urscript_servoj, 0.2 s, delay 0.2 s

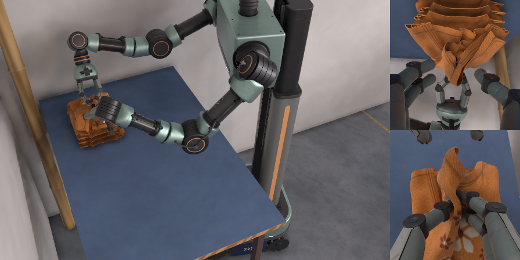R joints 61 -11 46 31 -107 2, 639 -5 139, -13 56 -82, 96 28 3, 0, tips 0 -5 146, 12 6 148, -12 5 147. L joints 36 4 90 52 -102 -143, 609 92 160, 22 -72 -66, 96 28 0, 54, tips 0 36 145, 12 -35 147, -12 -35 147. Torso joints 647. Base. Camera 437 1337 1201, -11 -72 -68, -99 15 0
servoj([1.0600, -0.1836, 0.8064, 0.5448, -1.8738, 0.0344]) # right
rq_move(255) # right
set_thumb([0.000, -0.005, 0.146]) # right
set_index([0.012, 0.006, 0.148]) # right
set_middle([-0.012, 0.005, 0.147]) # right
servoj([0.6254, 0.0663, 1.5753, 0.8992, -1.7818, -2.4898]) # left
rq_move(146) # left
set_thumb([0.000, 0.036, 0.145]) # left
set_index([0.012, -0.035, 0.147]) # left
set_middle([-0.012, -0.035, 0.147]) # left
set_torso([0.647])
set_base([0.000, 0.000, 0.0000])

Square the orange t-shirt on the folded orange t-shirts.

servoj([1.0941, -0.1582, 0.7363, 0.6248, -1.8678, 0.0313]) # right
set_thumb([0.000, 0.026, 0.126]) # right
set_index([0.012, -0.020, 0.133]) # right
set_middle([-0.012, -0.020, 0.133]) # right
servoj([0.5579, 0.1286, 1.6131, 0.9721, -1.7475, -2.5058]) # left
rq_move(145) # left
set_thumb([0.000, 0.037, 0.146]) # left
set_base([0.000, 0.000, -0.0001])
